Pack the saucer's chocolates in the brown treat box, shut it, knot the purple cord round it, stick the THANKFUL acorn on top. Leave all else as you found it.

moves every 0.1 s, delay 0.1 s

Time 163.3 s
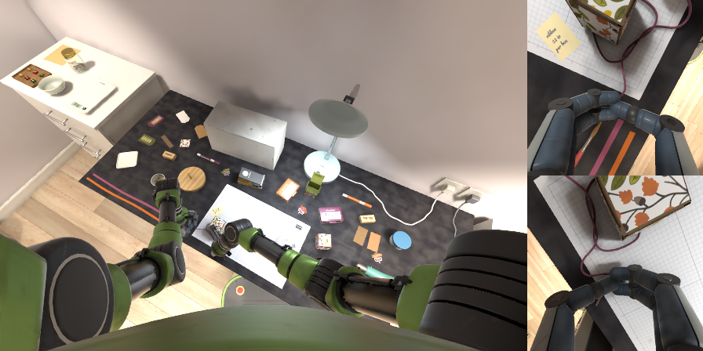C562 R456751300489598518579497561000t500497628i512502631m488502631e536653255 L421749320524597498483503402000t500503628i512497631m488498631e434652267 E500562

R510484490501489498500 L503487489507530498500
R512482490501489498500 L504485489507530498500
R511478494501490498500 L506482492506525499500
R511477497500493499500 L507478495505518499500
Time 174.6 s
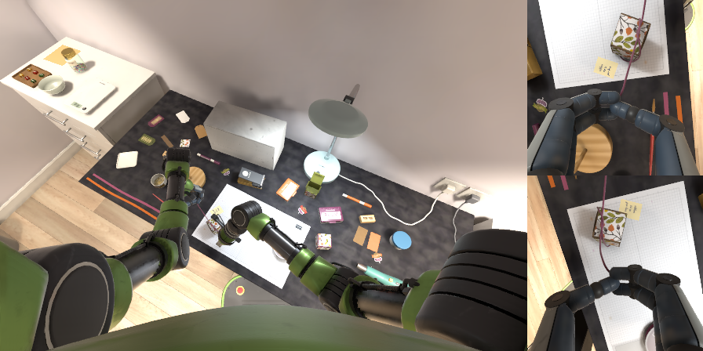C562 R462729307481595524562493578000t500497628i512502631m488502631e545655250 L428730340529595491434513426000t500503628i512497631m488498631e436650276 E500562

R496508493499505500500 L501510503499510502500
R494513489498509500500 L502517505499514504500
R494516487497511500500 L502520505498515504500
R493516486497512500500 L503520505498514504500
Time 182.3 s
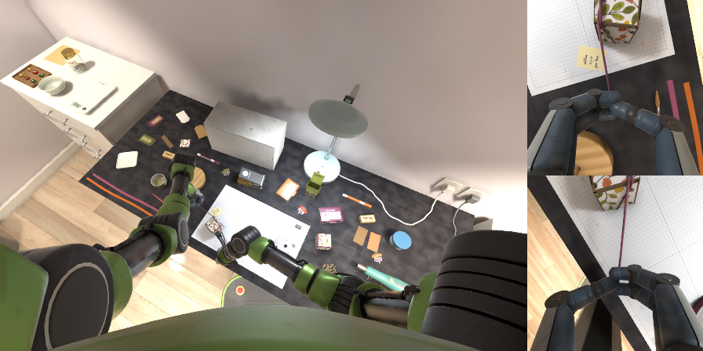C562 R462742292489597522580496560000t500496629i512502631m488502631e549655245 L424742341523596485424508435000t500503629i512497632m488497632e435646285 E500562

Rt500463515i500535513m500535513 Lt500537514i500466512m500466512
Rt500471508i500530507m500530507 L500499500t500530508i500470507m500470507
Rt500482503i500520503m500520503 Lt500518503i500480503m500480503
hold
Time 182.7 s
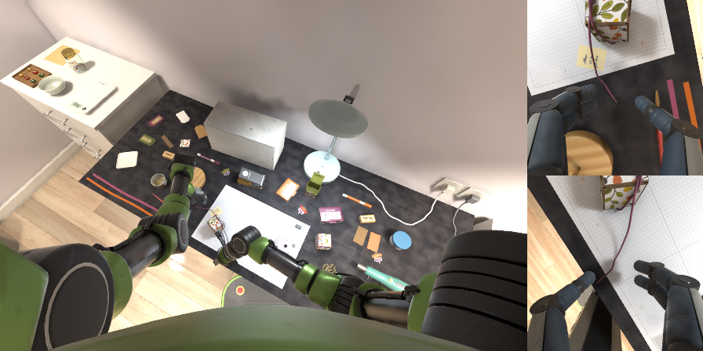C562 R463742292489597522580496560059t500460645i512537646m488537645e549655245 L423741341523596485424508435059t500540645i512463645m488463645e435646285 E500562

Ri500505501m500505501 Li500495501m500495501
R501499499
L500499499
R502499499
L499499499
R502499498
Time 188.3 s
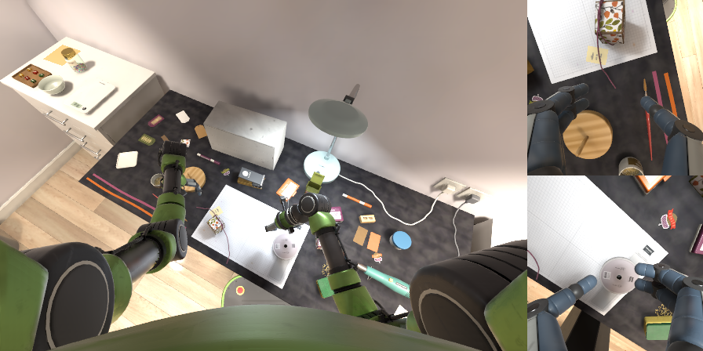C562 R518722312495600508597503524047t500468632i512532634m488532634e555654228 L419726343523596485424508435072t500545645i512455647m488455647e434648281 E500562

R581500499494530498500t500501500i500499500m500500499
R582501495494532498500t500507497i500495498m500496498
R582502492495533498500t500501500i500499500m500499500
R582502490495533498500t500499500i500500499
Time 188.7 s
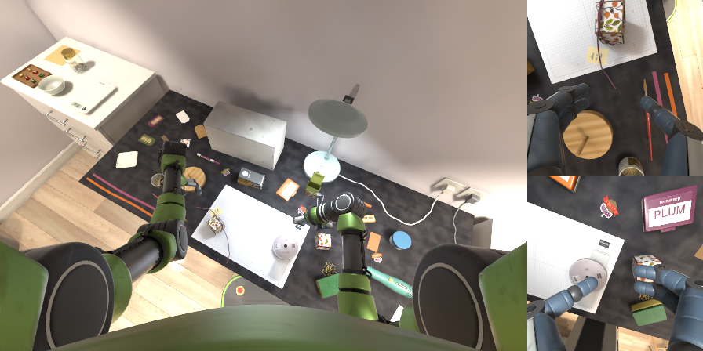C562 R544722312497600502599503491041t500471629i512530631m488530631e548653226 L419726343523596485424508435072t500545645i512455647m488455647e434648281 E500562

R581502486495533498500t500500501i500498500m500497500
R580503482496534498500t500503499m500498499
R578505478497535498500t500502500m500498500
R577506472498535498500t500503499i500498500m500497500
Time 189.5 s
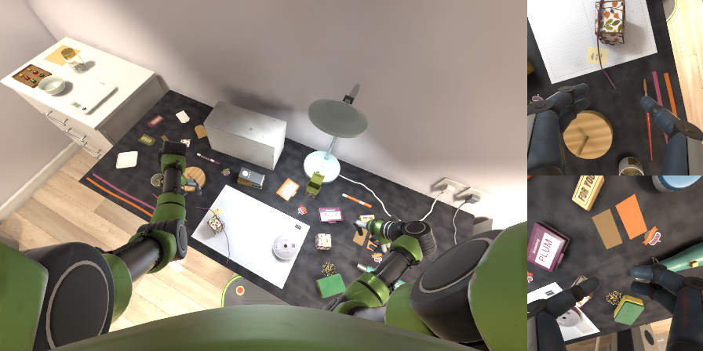C562 R595725298497600498564500423037t500472630i512527630m488527630e539654235 L419726343523596485424508435072t500545645i512455647m488455647e434648281 E500562

R556521470501527497500
R538533479500518497500
R521541488500510497500
R509534495
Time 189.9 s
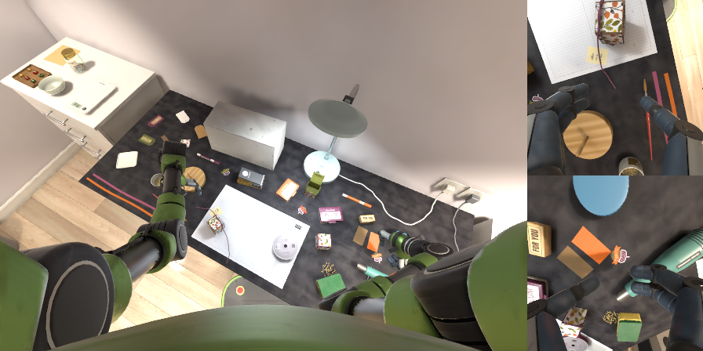C562 R612733289499600500539500408038t500472630i512527630m488527630e543655240 L419726343523596485424508435072t500545645i512455647m488455647e434648281 E500562

hold
R501506499500501499500
hold
hold
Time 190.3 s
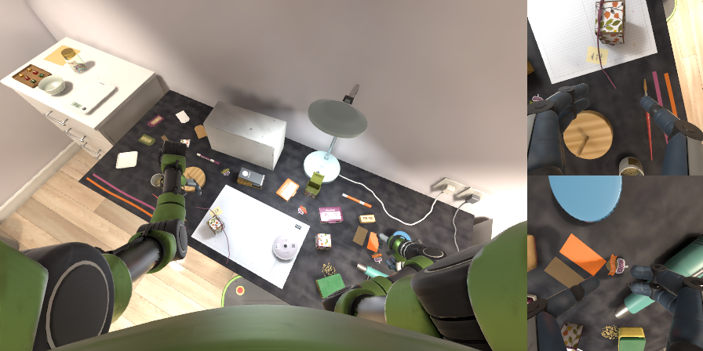C562 R614740288500600500537500407038t500472630i512527630m488527630e545655241 L419726343523596485424508435072t500545645i512455647m488455647e434648281 E500562

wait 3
R500500500
hold
hold
R499511499t500502499i500499500m500499500
R497521498500501500500t500504498i500497499m500498499
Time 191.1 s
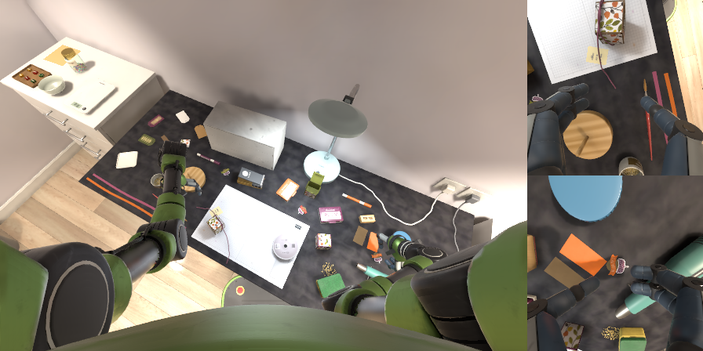C562 R614740288500600500537500407038t500472630i512527630m488527630e545655241 L419726343523596485424508435072t500545645i512455647m488455647e434648281 E500562

R496529498t500501499i500499500m500499500
R496529498501502500500t500503499i500498500m500498500
R497526498t500499501i500500501m500499501
R498521499
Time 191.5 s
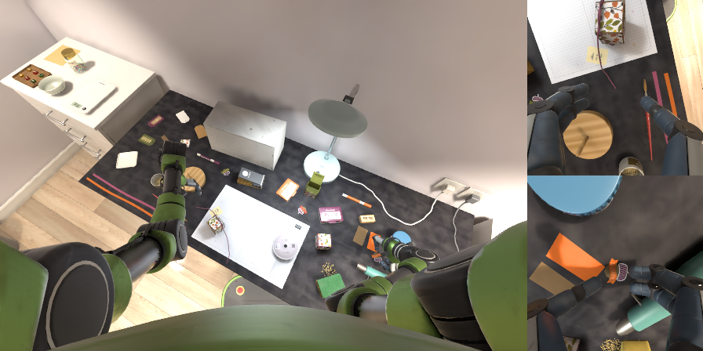C562 R613749288500600500535500406033t500475628i512525630m488525630e547655242 L419726343523596485424508435072t500545645i512455647m488455647e434648281 E500562

R499513499
hold
hold
Rt500504501i500495500m500496500
Rm500495500
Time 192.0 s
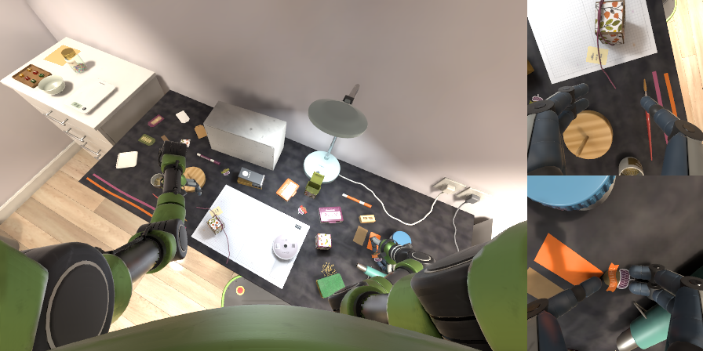C562 R613754288500600501535500406034t500474629i512525631m488525631e549655243 L419726343523596485424508435072t500545645i512455647m488455647e434648281 E500562

Rt500504501i500495500m500495500
Rt500505500i500495500m500495500
Rt500505500i500495500m500495500
Rt500502501i500495500m500495500
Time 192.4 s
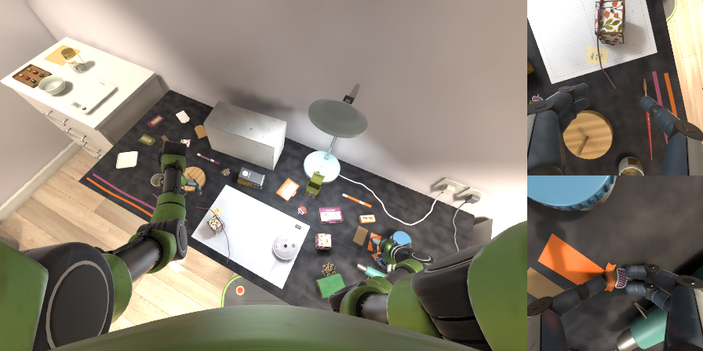C562 R613753288500600501535501406023t500479629i512520631m488520631e549655243 L419726343523596485424508435072t500545645i512455647m488455647e434648281 E500562

Rt500499500i500494499m500500499
Ri500494499m500501499
Ri500493499
Ri500493499
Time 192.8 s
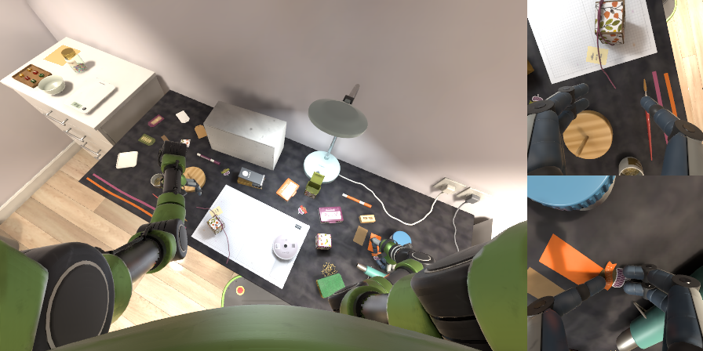C562 R613753288500600501535501406021t500479629i512517632m488518631e549655243 L419726343523596485424508435072t500545645i512455647m488455647e434648281 E500562

hold
Ri500493498
Ri500493498
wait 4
R499502500i500497498
Rt500503499i500495497m500498499
Rt500504498i500494497m500497499
hold
hold
R499495499
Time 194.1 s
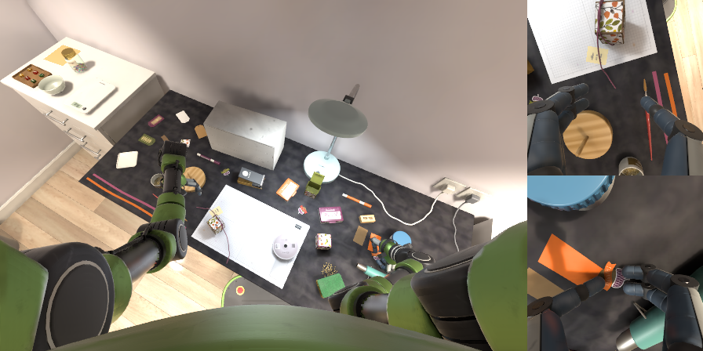C562 R613754288500600501535500406021t500479629i512517632m488517630e549655243 L419726343523596485424508435072t500545645i512455647m488455647e434648281 E500562

R499488499
R499478499
R498469499
R497458499
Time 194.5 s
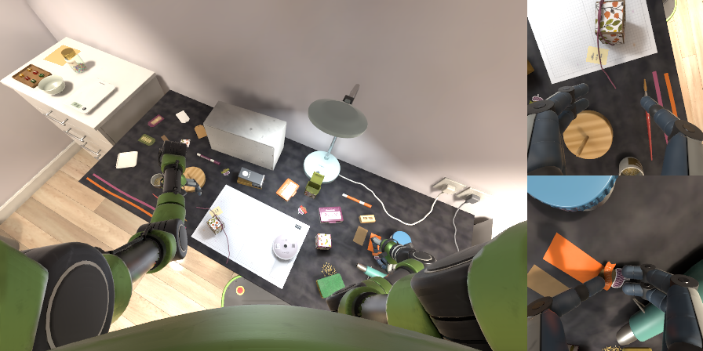C562 R612751288500600500535500406020t500479629i512516632m488516630e547655242 L419726343523596485424508435072t500545645i512455647m488455647e434648281 E500562

R495449499
R494442500
R493443500
R495458500
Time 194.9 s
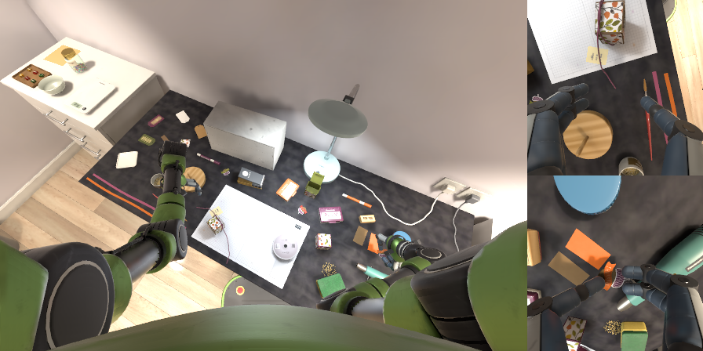C562 R611735288501600501535500406020t500479629i512516632m488516630e541655240 L419726343523596485424508435072t500545645i512455647m488455647e434648281 E500562

hold
hold
hold
R500499499
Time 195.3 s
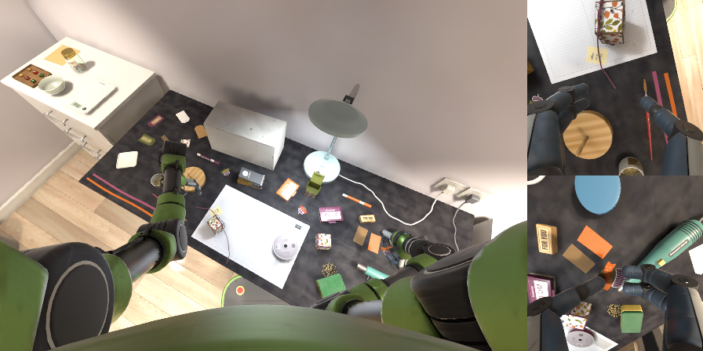C562 R610725288500600500535500406020t500479629i512516632m488516630e538654238 L419726343523596485424508435072t500545645i512455647m488455647e434648281 E500562

hold
B502504500
B509514500
B518528500
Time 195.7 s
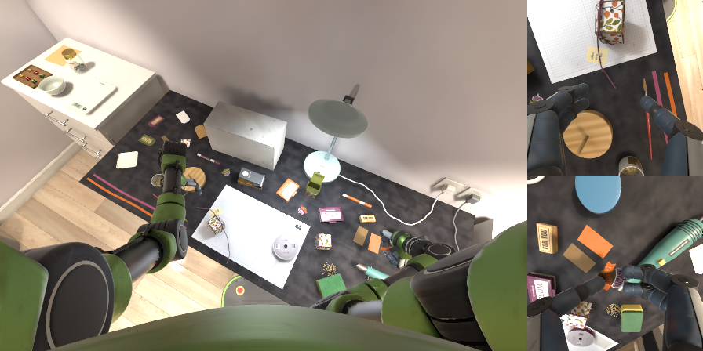C562 R609725288500600501535501406020t500479629i512516632m488516630e537654239 L418726343523596485424508435072t500545645i512455647m488455647e433648281 E500562

L496502501 B525538500
B527542500
B525539500
B519529500
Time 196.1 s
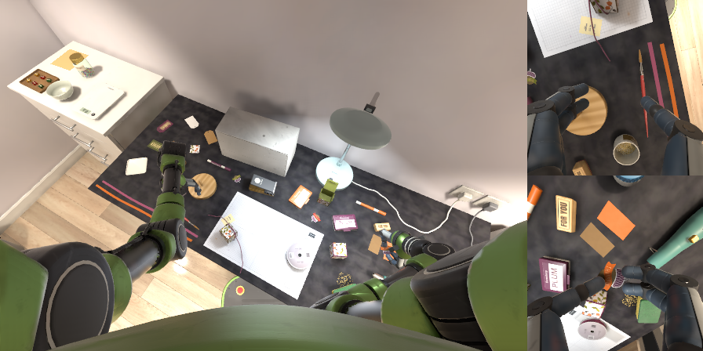C562 R609724288500600500535500406020t500479629i512516632m488516630e540654236 L419727343523596485424508435072t500545645i512455647m488455647e436648279 E500562

B509515500
hold
hold
hold
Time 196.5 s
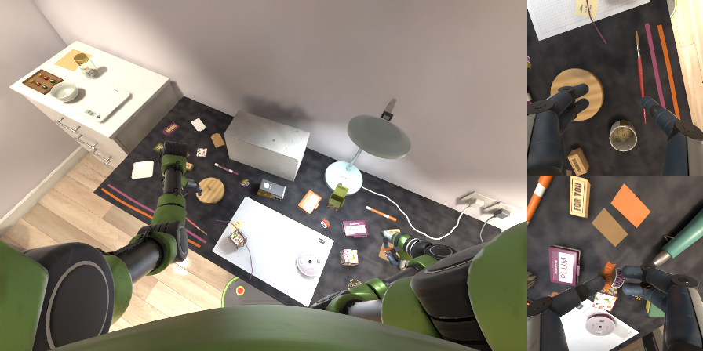C562 R611724287500600500535500406020t500479629i512516632m488516630e539654238 L420726342523596485424508435072t500545645i512455647m488455647e436648279 E500562

hold
hold
hold
hold
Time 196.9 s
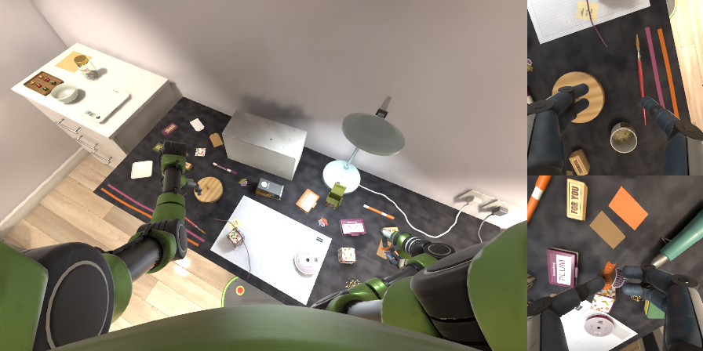C562 R610725288500600500535500406020t500479629i512516632m488516630e538654238 L419726343523596485424508435072t500545645i512455647m488455647e434648281 E500562

hold
hold
hold
hold
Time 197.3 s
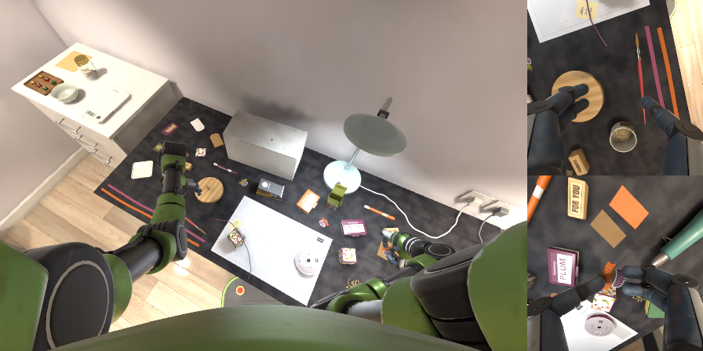C562 R610725288500600501535500406020t500479629i512516632m488516630e537654239 L419726343523596485424508435072t500545645i512455647m488455647e434648281 E500562

hold
R482498513501484499500
R466496527501468498500
R453495537502455497500
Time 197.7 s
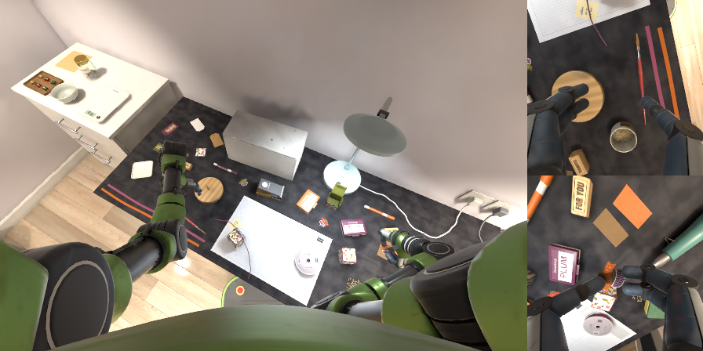C562 R607724290501600501542500409020t500479629i512516632m488516630e538654238 L419726343523596485424508435072t500545645i512455647m488455647e434648281 E500562

R449495540502451497500
R447496540503449498500
R445496540503449498500
R443496537503449498500
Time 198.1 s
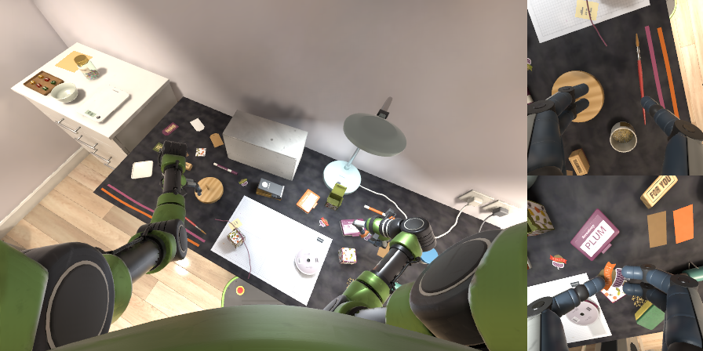C562 R591723304504600504584499445020t500479629i512516632m488516630e540654235 L419726343523596485424508435072t500545645i512455647m488455647e434648281 E500562

R440496533503449498500
R436497528504449498500
R431498524504449498500
R427498519504449499500
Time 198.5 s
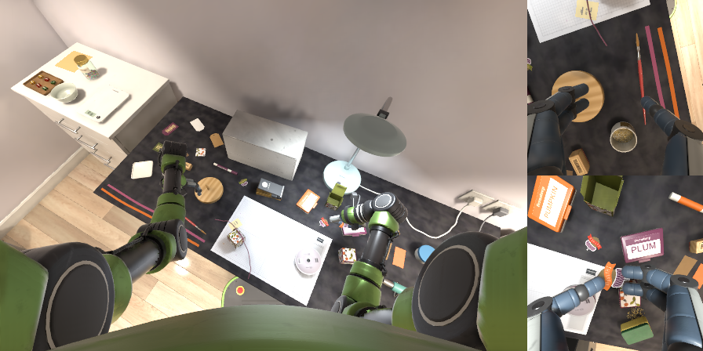C562 R571722315504600509600496500020t500479629i512516632m488516630e545655234 L419726343523596485424508435072t500545645i512455647m488455647e434648281 E500562

R424499516505450499500
R423499514505450499500
R422500512506450498500
R422500509506450498500
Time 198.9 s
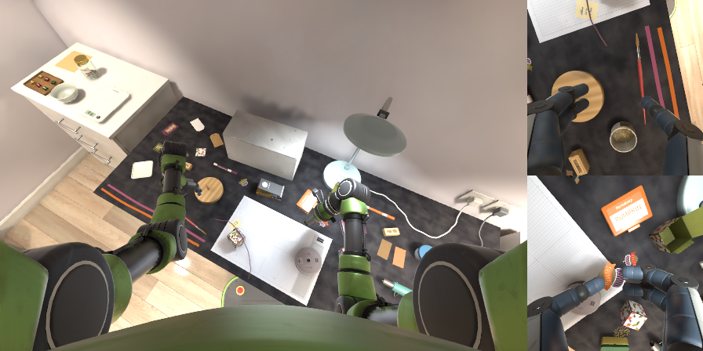C562 R546722321500599515584492554020t500479629i512516632m488516630e550655236 L419726343523596485424508435072t500545645i512455647m488455647e434648281 E500562

R423500505507451499500
R426500500508453499500
R428500495508454499500
R431501489507456499500
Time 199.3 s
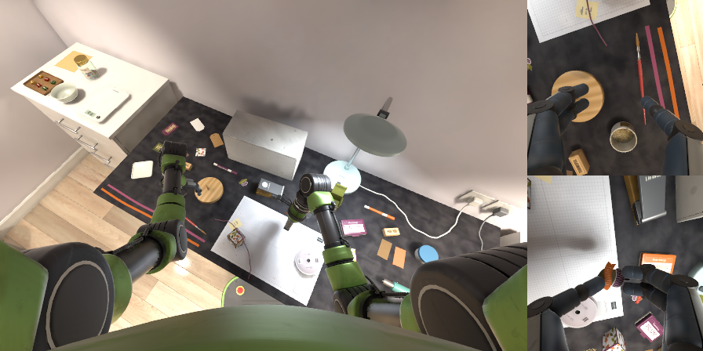C562 R521722323493598521543484589020t500479629i512516632m488516630e551655242 L419726343523596485424508435072t500545645i512455647m488455647e434648280 E500562

R433502484506458499500
R435502479505460498500
R437502477505461498500
R438502475505462499500
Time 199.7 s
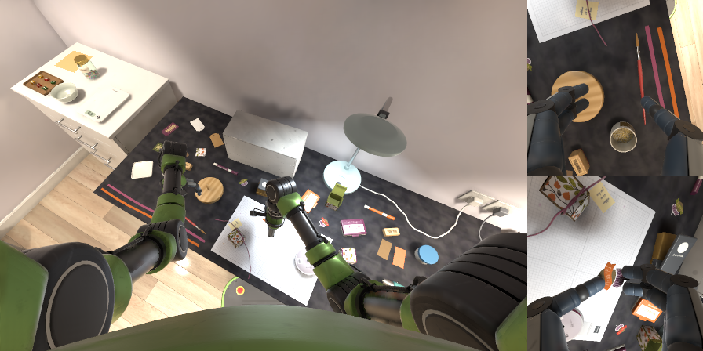C562 R499723318485596523497477597020t500479629i512516632m488516630e549655247 L419726343523596485424508435072t500545645i512455647m488455647e434648280 E500562

R439502475506462499500
R439503474506462499500
R441505475505464498500
R453514479503471497500
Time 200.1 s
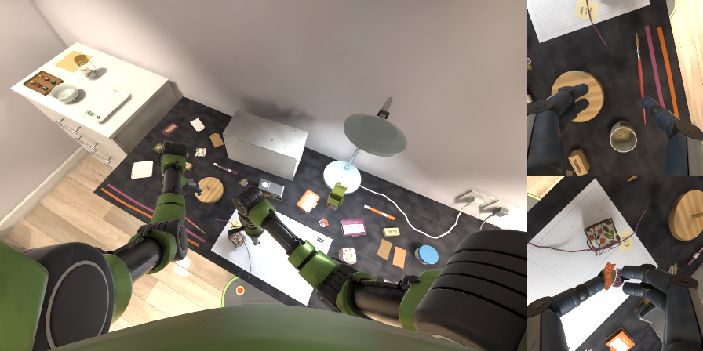C562 R478724311478595521455471585020t500479629i512516632m488516630e544655252 L419726343523596485424508435072t500545645i512455647m488455647e434648280 E500562

R467522485502480497500
R483520491501489499500
R493512496500495500500
hold
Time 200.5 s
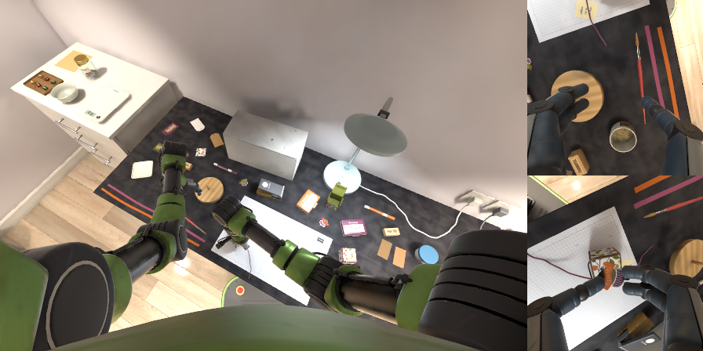C562 R468730306476595518437471572020t500479629i512516632m488516630e536653256 L419726343523596485424508435072t500545645i512455647m488455647e435648280 E500562

hold
hold
hold
R500507500494501492500
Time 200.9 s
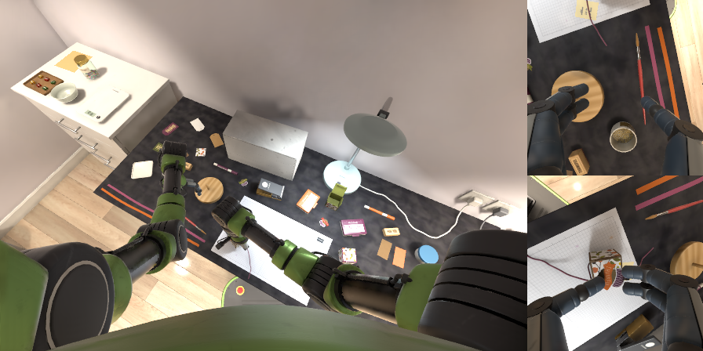C562 R467731306476595518436471571020t500479629i512516632m488516630e535653256 L419726343523596485424508435072t500545645i512455647m488455647e434648280 E500562

R499514501489501485500
R497518502486501480500
R498518502486501481500
R499514501491500487500
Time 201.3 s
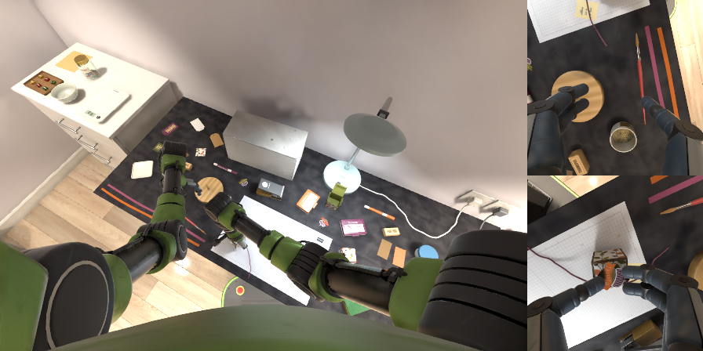C562 R467736306491599507434489574020t500479629i512516632m488516630e526650264 L419726343523596485424508435072t500545645i512455647m488455647e434648281 E500562

R501511499495500493500
hold
R502503498
hold
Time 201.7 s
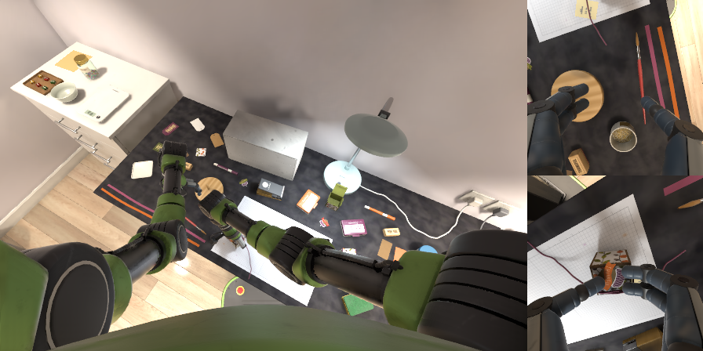C562 R467739306500600500433500575020t500479629i512516632m488516630e516644271 L419726342523596485424508435072t500545645i512455647m488455647e435648280 E500562

hold
hold
R502499498t500503499i500494497
R503499497501500501500t500500499i500499498m500504500
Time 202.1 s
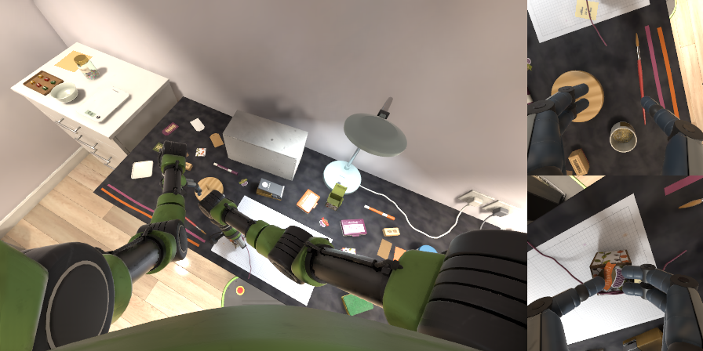C562 R467740306500600500433500575020t500479629i512516632m488516630e515643272 L419726343523596485424508435072t500545645i512455647m488455647e435648280 E500562

R504499496501500502500t500493500i500508499m500511501
R504498496t500489501i500514499m500515501
R504498496501500502500t500489501i500516500
R504498496t500494501i500510500
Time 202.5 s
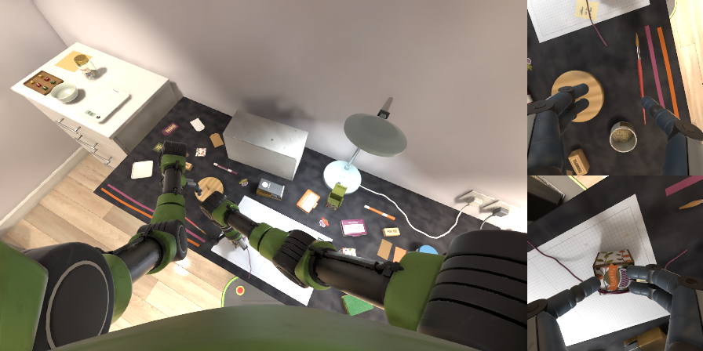C562 R468739305499600501433498575038t500471629i512525631m488527631e517645270 L419726343523596485424508435072t500545645i512455647m488455647e434648280 E500562

R503499496501500502500
R503498496502500502500t500497503i500504503m500504503
R504499496t500489514i500511514m500512514
R504498496502500502500t500488515i500508514m500508514
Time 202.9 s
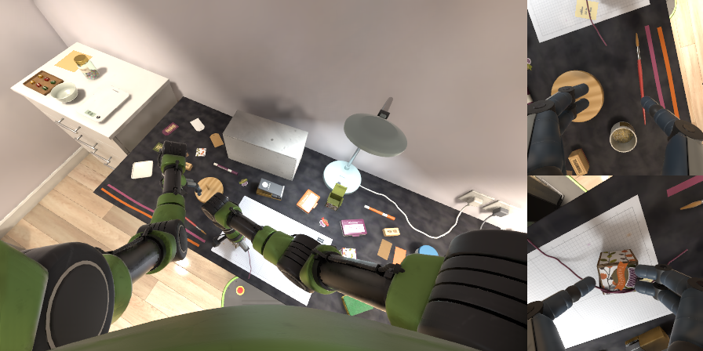C562 R469739304497600502433496575050t500466631i512533633m488533632e520647268 L419726343523596485424508435072t500545645i512455647m488455647e435648280 E500562

R505497496i500504510
R506496494501500502500i500504506m500503505
R505495495501500502500
R505495494502500502500i500502501
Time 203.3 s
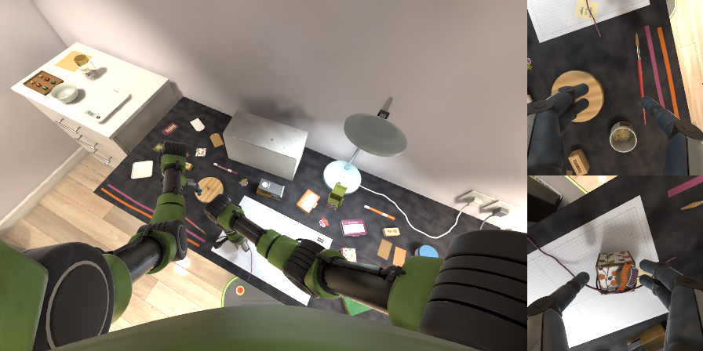C562 R470738303495600504433494574071t500455645i512543647m488543646e524649265 L419726343523596485424508435072t500545645i512455647m488455647e435648280 E500562

R505494494502500503500i500500499
R506494494502500503500
R506494494
R506495494t500499500i500501500m500501500
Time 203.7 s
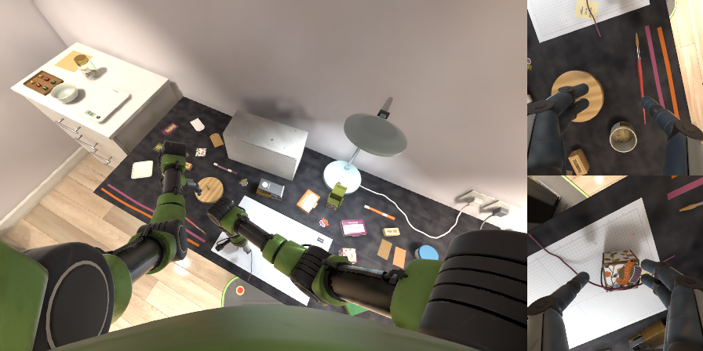C562 R471736302492599506434490574072t500455645i512544647m488544647e528651262 L419726343523596485424508435072t500545645i512455647m488455647e435648280 E500562

R505495494
R504495495i500501500
R504490496502500503500
R503484497504500506500
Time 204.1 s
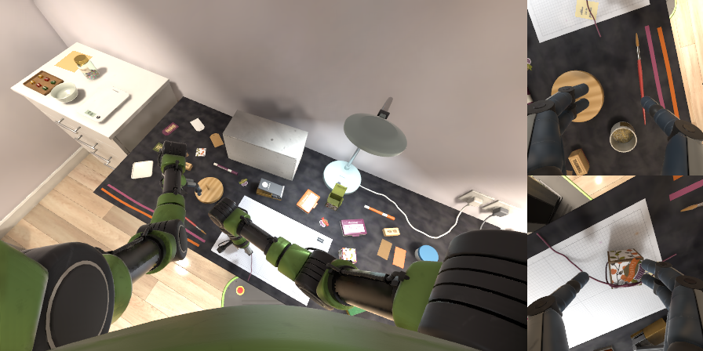C562 R473735300491599506434490574073t500454645i512544647m488545647e531652259 L419726343523596485424508435072t500545645i512455647m488455647e434648280 E500562

R502485498504500506500
hold
hold
hold
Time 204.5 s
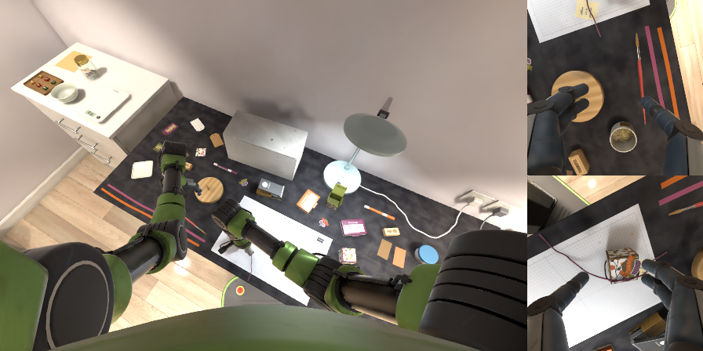C562 R473731300486598510435483574074t500454645i512545647m488545647e535653256 L419726343523596485424508435072t500545645i512455647m488455647e434648281 E500562

hold
R502506494
R503512489
R503515487
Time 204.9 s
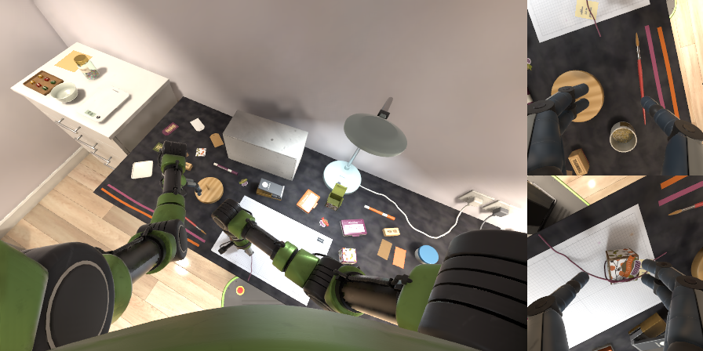C562 R473732299486598510435483574074t500454645i512545647m488545647e536653255 L419726343523596485424508435072t500545645i512455647m488455647e435648280 E500562

R502513491
R501510495
R501509498
hold
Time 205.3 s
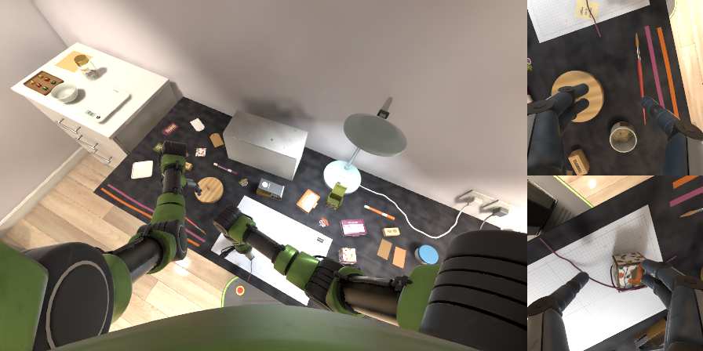C562 R473736297486598510435483574074t500454645i512545647m488545647e536653255 L419726343523596485424508435072t500545645i512455647m488455647e434648281 E500562

hold
hold
hold
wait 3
R501501499
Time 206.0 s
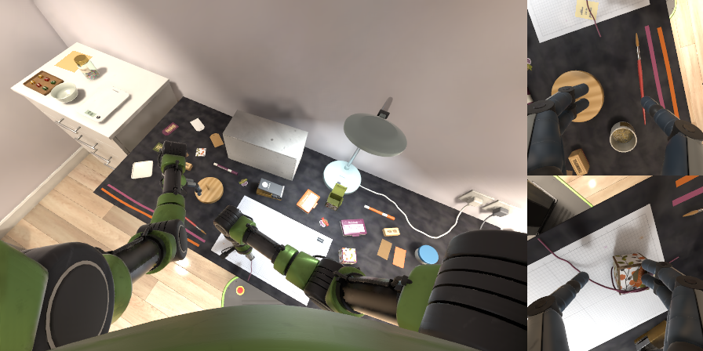C562 R473737297486598510435483574074t500454645i512545647m488545647e536653255 L419726343523596485424508435072t500545645i512455647m488455647e434648281 E500562

hold
R501502499
R500502499
R500502499
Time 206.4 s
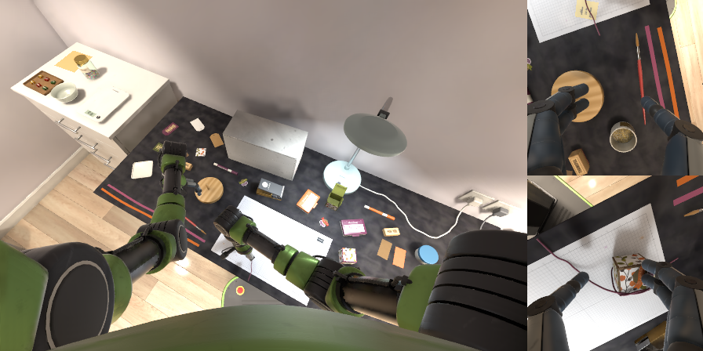C562 R473738297486598510435483574074t500454645i512545647m488545647e536653255 L419726343523596485424508435072t500545645i512455647m488455647e434648280 E500562

R500502499
R501499499
hold
hold
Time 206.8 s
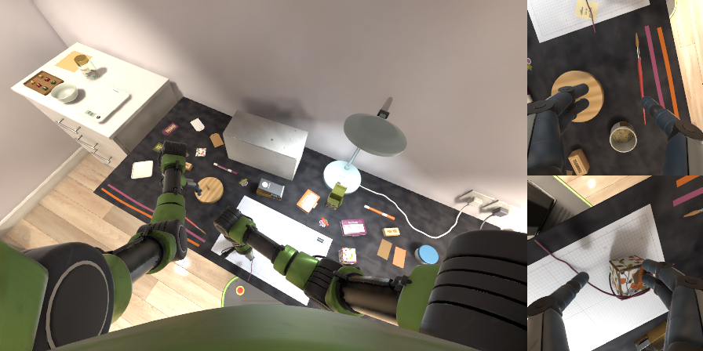C562 R473738297485598510435483574074t500454645i512545647m488545647e536653255 L419726343523596485424508435072t500545645i512455647m488455647e434648281 E500562

hold
hold
hold
R502497499498500502500i500499500m500499500
R503493500496499505500
